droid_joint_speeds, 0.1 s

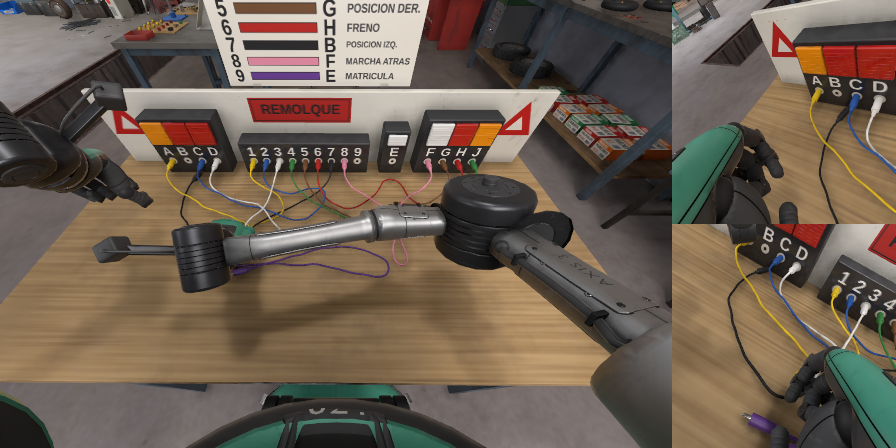R joints 76 -3 -93 100 -150 85 -76, 362 222 33, -2 25 -97, 100 9 0, 13, tips 17 27 106, 17 67 107, 7 43 74, -10 40 66, -22 39 59. L joints 130 93 -123 136 -129 82 -79, 435 351 139, 19 -16 -97, -64 -77 0, 13, tips 17 -27 106, 18 -67 108, 6 -44 74, -10 -41 66, -22 -39 59. Torso joints 255. Base. Head 0 46. Camera 128 0 450, 61 0 -79, 0 -100 0

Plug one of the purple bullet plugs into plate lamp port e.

[-0.08, -0.02, -0.14, -0.09, -0.11, -0.11, 0.08, 0.86, 0.000, 0.000, 0.000, 0.000, 0.000, 0.000, 0.000, 0.000, 0.000, 0.000, 0.000, 0.000, 0.000, 0.000, 0.000, 0.00, 0.00, 0.00, 0.01, 0.00, 0.01, 0.00, 0.86, 0.000, 0.000, 0.000, 0.000, 0.000, 0.000, 0.000, 0.000, 0.000, 0.000, 0.000, 0.000, 0.000, 0.000, 0.000, 0.000, 0.000, 0.000, 0.00, 0.00, 0.00]
